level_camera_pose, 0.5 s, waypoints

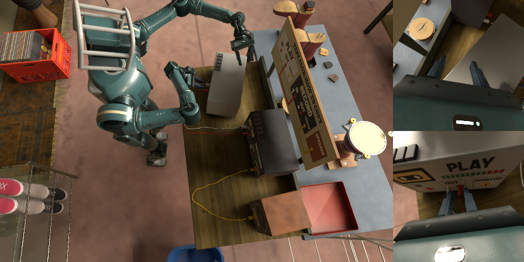R 31 1096 682, 74 68 -1, -3 2 -100, 25. L 267 996 765, 31 76 -58, -93 12 -34, 57. Base. Camera 1215, 0 94 35, 100 0 0
R508774421574568499497502400025 L567749441531576442407512466057 B500500500

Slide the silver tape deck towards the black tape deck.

R505749407561573530538506408025 L558754467526570433405531496090
